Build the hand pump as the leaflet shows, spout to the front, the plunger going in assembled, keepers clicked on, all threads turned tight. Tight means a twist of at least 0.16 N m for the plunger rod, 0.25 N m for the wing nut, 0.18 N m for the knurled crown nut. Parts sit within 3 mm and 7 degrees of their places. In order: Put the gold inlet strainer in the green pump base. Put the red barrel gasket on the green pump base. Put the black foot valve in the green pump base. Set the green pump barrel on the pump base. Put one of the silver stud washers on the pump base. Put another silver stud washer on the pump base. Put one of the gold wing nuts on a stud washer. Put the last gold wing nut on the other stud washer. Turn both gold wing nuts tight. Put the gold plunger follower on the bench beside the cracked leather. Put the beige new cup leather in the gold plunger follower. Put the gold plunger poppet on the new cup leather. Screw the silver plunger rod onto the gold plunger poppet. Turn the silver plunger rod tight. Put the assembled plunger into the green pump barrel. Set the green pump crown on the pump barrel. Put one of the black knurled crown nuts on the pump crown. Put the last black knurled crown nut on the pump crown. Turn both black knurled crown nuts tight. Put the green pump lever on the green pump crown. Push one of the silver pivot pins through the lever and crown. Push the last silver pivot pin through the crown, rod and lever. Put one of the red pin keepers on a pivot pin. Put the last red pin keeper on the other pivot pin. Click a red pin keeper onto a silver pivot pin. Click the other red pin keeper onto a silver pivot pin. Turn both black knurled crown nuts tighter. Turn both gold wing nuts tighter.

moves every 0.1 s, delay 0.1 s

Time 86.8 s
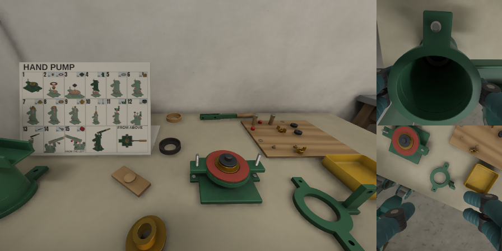C530 R567482299500600500587500550058t500462645i512537647m488537647e621437252 L397533297500600499600500501082t500548646i512448647m488448647e365454231 E500530

R513502478 L521455503501507500500
R507503489 L528459504500510500500
R503502497 L534468505500512500500
L540479504500514499500
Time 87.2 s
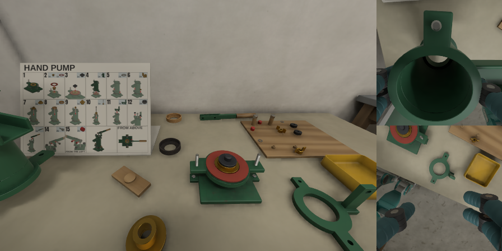C530 R571482291500600500587500550058t500462645i512537647m488537647e626437243 L409518298499600500599501486082t500548646i512449647m488448647e367452236 E500530

L543481505501514499500e511501525
L544483504501515499500e514501528
L544484504500515500500e516501530
L544486504500515500500e519501531
